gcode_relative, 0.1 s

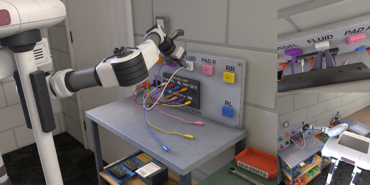R 796 -304 243, 66 -24 -71, -35 -94 0, 11. Camera -343 -784 572, 79 51 -34, 52 -85 -7

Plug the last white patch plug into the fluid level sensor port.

G91 G1 X3.8 Y-1.5 Z0.0 A-0.1 B-0.2 C0.0 S0.0
